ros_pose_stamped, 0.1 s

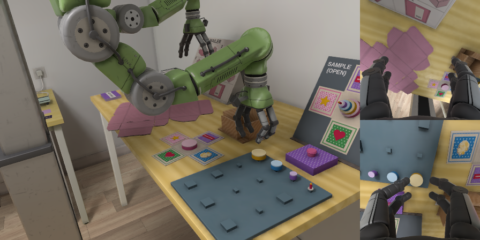R 464 -215 94, 0 1 -100, -14 99 1, 40, tips 19 -28 147, 18 28 146, -18 28 146, -18 -28 146. L 576 272 249, 0 0 -100, 31 -95 0, 126, tips 18 74 147, 18 -74 147, -18 -74 147, -18 74 147. Base. Camera -49 -779 476, 40 83 -39, 87 -48 -10
right_pose: {position: {x: 0.4645, y: -0.2151, z: 0.0942}, orientation: {x: 0.069, y: -0.998, z: -0.006, w: 0.001}}
right_gripper: {position: 0.0396}
right_thumb: {thumb_x: 0.0188, thumb_y: -0.0280, thumb_z: 0.1465}
right_index: {index_x: 0.0184, index_y: 0.0277, index_z: 0.1464}
right_middle: {middle_x: -0.0184, middle_y: 0.0276, middle_z: 0.1464}
right_ring: {ring_x: -0.0184, ring_y: -0.0276, ring_z: 0.1463}
left_pose: {position: {x: 0.5755, y: 0.2718, z: 0.2492}, orientation: {x: -0.988, y: -0.156, z: -0.001, w: 0.001}}
left_gripper: {position: 0.1261}
left_thumb: {thumb_x: 0.0184, thumb_y: 0.0740, thumb_z: 0.1466}
left_index: {index_x: 0.0184, index_y: -0.0741, index_z: 0.1465}
left_middle: {middle_x: -0.0184, middle_y: -0.0741, middle_z: 0.1465}
left_ring: {ring_x: -0.0184, ring_y: 0.0741, ring_z: 0.1465}
base: {forward: 0.0000, left: 0.0000, turn_left: 0.000}

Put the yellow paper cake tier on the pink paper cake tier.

right_pose: {position: {x: 0.4697, y: -0.2251, z: 0.0714}, orientation: {x: 0.069, y: -0.998, z: -0.001, w: -0.001}}
right_gripper: {position: 0.0398}
right_index: {index_x: 0.0184, index_y: 0.0280, index_z: 0.1465}
right_middle: {middle_x: -0.0184, middle_y: 0.0279, middle_z: 0.1464}
right_ring: {ring_x: -0.0184, ring_y: -0.0279, ring_z: 0.1464}
left_pose: {position: {x: 0.5754, y: 0.2719, z: 0.2492}, orientation: {x: -0.988, y: -0.156, z: -0.001, w: 0.001}}
